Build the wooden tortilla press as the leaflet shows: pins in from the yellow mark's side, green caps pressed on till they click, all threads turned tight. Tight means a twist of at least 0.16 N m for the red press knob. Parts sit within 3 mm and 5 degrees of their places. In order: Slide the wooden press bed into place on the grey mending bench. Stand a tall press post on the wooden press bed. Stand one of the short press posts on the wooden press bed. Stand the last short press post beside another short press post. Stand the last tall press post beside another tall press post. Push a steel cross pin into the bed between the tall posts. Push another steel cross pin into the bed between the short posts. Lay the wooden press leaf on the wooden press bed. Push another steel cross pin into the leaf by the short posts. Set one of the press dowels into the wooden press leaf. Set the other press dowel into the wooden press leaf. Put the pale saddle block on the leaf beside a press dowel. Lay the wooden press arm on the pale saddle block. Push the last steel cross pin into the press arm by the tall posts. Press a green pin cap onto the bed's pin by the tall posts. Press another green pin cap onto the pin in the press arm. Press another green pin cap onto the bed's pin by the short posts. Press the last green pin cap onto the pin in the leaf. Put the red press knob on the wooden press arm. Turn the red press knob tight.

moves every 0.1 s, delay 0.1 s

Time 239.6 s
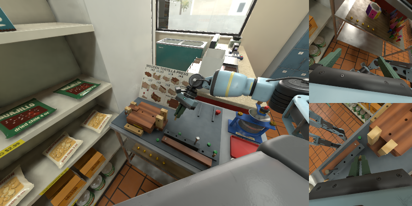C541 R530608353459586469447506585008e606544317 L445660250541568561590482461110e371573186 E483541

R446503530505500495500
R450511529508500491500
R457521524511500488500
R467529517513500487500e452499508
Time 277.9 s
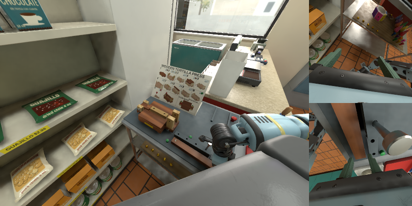C541 R584636292527594479560501580043e636549290 L445660250541568561590482461110e371573186 E483541

R502516498
R501511499
R501506499
R501506499500500501460
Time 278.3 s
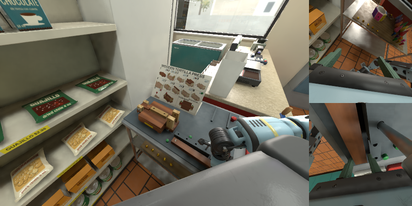C541 R584641292528594479561500580043e635550292 L445660250541568561590482461110e371573187 E483541

R501506499499500501460
R500506498498500502461
hold
hold
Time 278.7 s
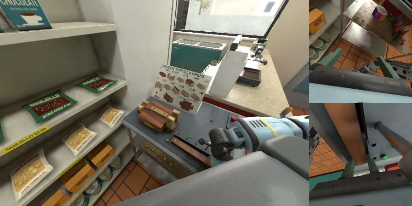C541 R585641292528594481561498580036e635550291 L445660250541568561590481461110e371573187 E483541

hold
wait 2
R499506497497500502510
R499506497497500502506
R500506498
